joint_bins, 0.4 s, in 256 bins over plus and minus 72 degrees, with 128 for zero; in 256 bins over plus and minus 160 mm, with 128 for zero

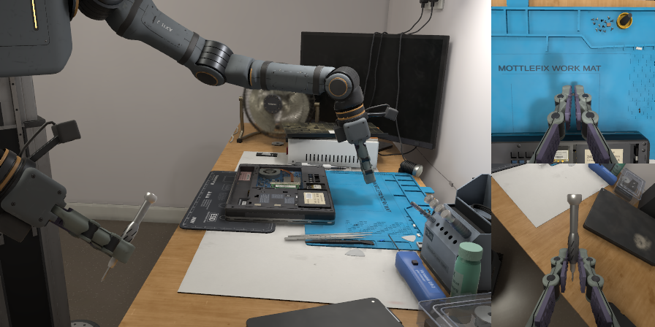R joints 32 -6 75 39 -90 -88, 611 -8 155, 18 71 -69, 97 0 25, 13. L joints 18 53 57 43 -69 23, 492 669 75, 23 23 -94, 73 -68 1, 4. Torso joints 712. Camera 1118 -200 427, -75 59 -30, 62 78 0

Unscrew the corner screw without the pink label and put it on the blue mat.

128 128 128 128 128 128 0 140 120 107 120 137 118 9 128
